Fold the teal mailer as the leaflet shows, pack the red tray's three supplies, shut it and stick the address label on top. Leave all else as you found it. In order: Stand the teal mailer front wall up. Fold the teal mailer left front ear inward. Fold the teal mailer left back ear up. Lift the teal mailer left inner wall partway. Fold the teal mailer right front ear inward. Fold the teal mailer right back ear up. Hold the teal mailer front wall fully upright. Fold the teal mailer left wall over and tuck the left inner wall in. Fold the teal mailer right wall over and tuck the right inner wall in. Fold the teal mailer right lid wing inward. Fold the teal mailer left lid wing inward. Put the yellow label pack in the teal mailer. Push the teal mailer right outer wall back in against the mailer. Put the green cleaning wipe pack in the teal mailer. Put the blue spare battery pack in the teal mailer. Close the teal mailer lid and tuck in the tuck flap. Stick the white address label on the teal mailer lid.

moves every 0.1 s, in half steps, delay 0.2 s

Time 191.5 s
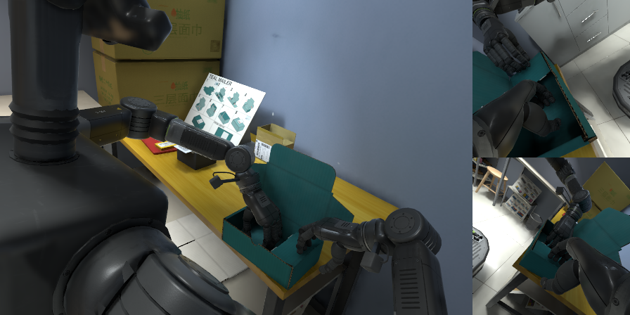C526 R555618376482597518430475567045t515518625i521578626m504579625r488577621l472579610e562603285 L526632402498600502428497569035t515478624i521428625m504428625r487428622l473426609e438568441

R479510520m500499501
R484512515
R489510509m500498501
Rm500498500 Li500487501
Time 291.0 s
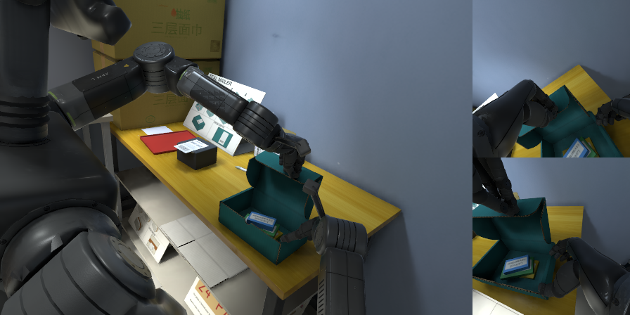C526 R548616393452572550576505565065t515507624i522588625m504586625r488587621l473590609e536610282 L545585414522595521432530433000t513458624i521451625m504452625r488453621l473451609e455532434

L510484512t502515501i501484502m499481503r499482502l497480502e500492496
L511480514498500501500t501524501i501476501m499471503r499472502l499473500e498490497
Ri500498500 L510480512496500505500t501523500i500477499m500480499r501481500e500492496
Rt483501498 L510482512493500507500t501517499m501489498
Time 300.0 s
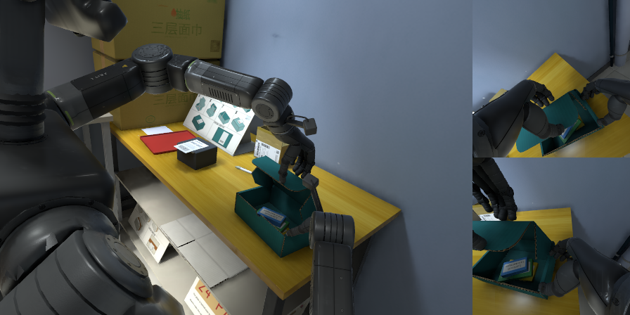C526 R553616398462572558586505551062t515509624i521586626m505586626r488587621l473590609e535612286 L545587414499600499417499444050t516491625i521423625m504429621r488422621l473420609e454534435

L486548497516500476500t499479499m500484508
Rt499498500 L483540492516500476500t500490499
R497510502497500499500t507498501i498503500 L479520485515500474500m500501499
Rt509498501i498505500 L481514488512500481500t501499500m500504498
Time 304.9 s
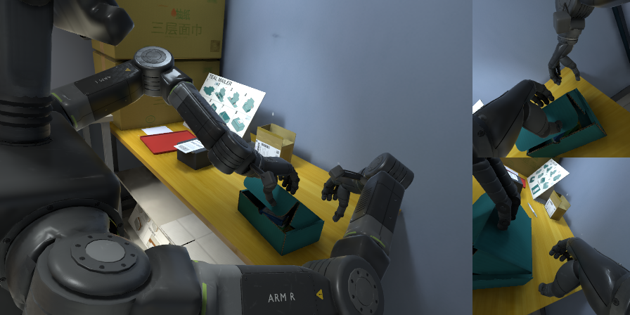C526 R575611419493599512485487598064t515507624i521586625m505586626r488587621l473590609e545584327 L539600410530593520423536448046t515483624i521423625m504423625r488422621l473420609e451536438

R475508525495466477500
R477510524496470479500
R477516519494472480500
R484526512497482488500
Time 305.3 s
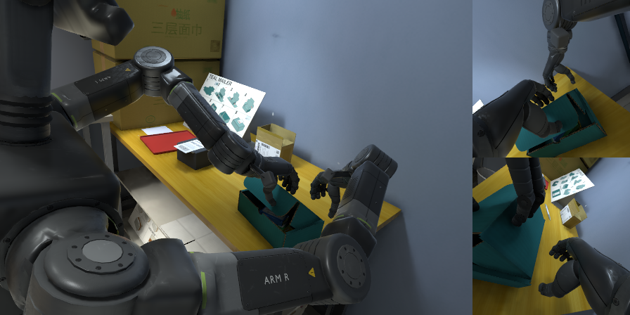C526 R571613424505599509464493593064t515507624i521586625m505586626r488587621l473590609e543582332 L539600410530593520423536448046t515483624i521423625m504423625r488422621l473420609e451536438

R490532506
R497528499 Lt500499500
hold
hold
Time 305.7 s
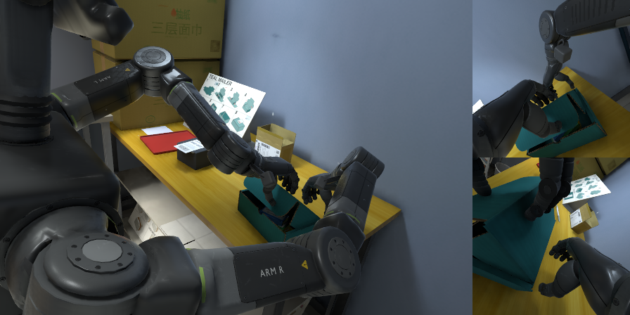C526 R569619426511599508454498589064t515507624i521586625m505586626r488587621l473590609e540583336 L539600410530593520423536448046t514483624i521423625m504423625r488422621l473420609e451536438

hold
R488498496499500498500
R480498491
R479498489
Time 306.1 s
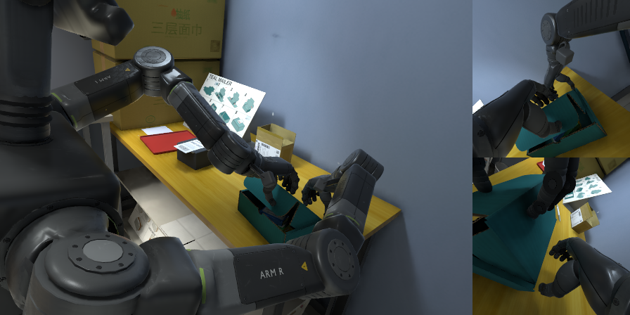C526 R569619426511599509454497589064t515507624i521586625m505586626r488587621l473590609e540584336 L539600410530593520423536448046t514483624i521423625m504423625r488422621l473420609e451536438

R485496491 L500500500501502497500t501500500
R490498495 L501502502505504492500
Rt501500500 L504506502507508489500
L505508504509506485500
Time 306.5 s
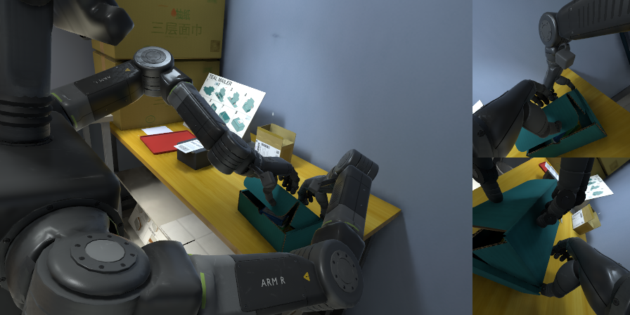C526 R566619424512599508454498589064t514507624i521586625m505586626r488587621l473590609e541586333 L539600410531593520423537448046t514484624i521423625m504423625r488422621l473420609e451536439

Rt502500500 L503510505508502486500
Rt503500501 L502512503509500487500t501498500e510514496
L503514501506500491500
Ri501500501 L500518500505500492500
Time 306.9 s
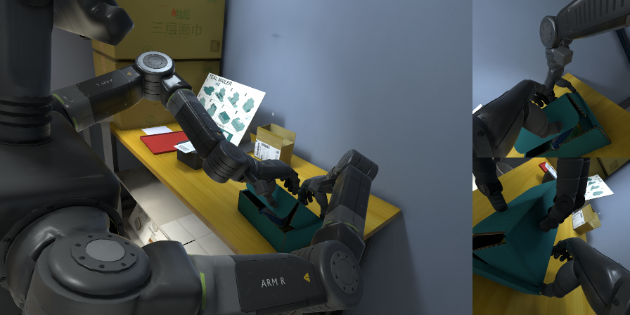C526 R566619424512599508454498589064t513507624i520587625m505586626r488587621l473590609e541586332 L541602411540589524425546453047t515485624i521423625m504423625r488422621l473420609e451539440

Rt503500500 L500520500503500493500t500497500e506534506
Rt504500500 L499524498e504540510
Ri501499500 L498522501e503538508
L499514503e504524502
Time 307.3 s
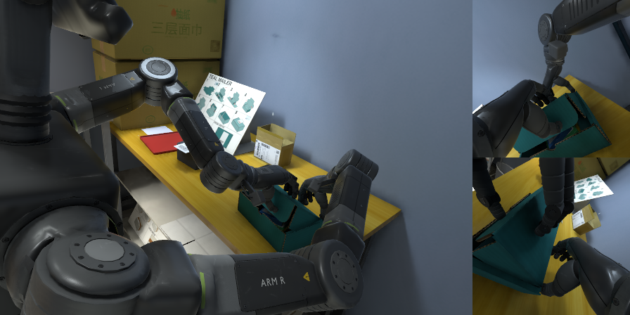C526 R566619424512599508454498589065t514507625i521587626m505586626r488587621l473590609e541586333 L541605411544586526427551455046t515484624i521423625m504423625r488422621l473420609e453542440

Le501512502
Lt501497501
hold
Rt504501499i501499499
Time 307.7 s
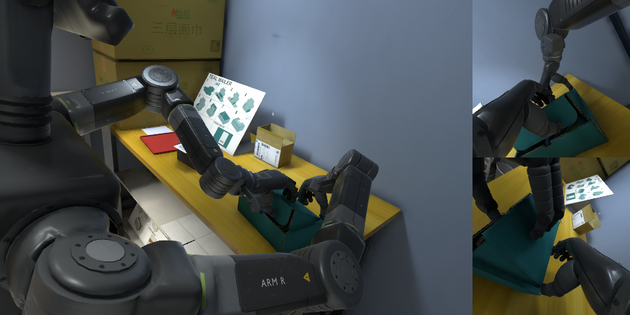C526 R566619424512599508454498589065t514507625i521587626m505586626r488587621l473590609e541586333 L541608411544586526427551455046t515484625i521423625m504423625r488422621l473420609e453547441

Lt501497500
hold
Rt504500500i501500500
L500498500t501498499
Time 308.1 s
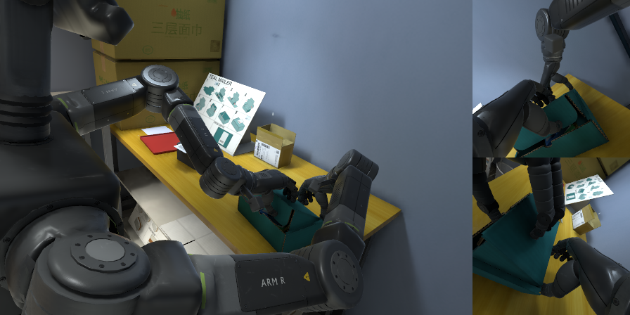C526 R566619424512599508454498589063t515508624i521586625m505586626r488587621l473590609e541586333 L541608411544586526427551455046t515483625i521423625m504423625r488422621l473420609e453547441

L500500500502500499500
L497506499502500496500
Rt504500501 L497510499502500499500
L497512499498500504500
Ri500500501 L498510501493500511500
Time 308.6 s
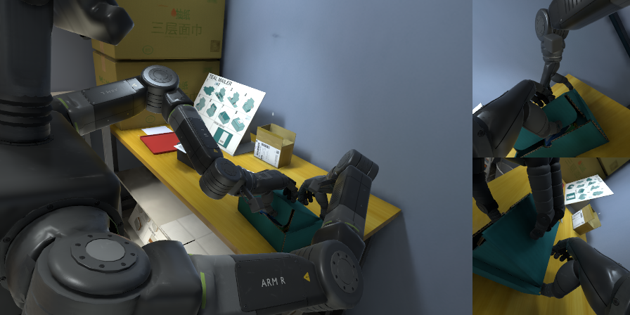C526 R566619424512599508454498589064t515507624i521586625m505586626r488587621l473590609e541586332 L541608411545585527427552455046t515483624i521423625m504423625r488422621l473420609e453548441

L498508501490500518500
L497506499486500523500
L492506495483500525500e496484500
L490506495483500525500t500495500
